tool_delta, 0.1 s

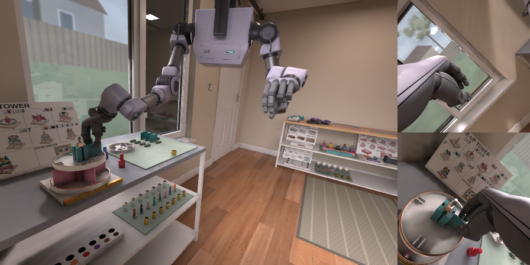R -387 242 669, -5 100 3, -90 -6 42, 18, tips 15 30 124, 22 63 126, 5 63 125, -11 40 66, -27 38 59. L 211 54 530, -26 82 -51, 61 54 57, 15, tips 15 -32 125, 22 -62 125, 5 -62 126, -11 -40 66, -27 -38 59. Base. Camera 390, 2 24 97, 100 -8 0

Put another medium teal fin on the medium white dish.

R485505472500500500501t500500500i500500500m500500500r500500500l500500500 L500500500t500500500i501499500m500500500r500499500l500500500 B500500500
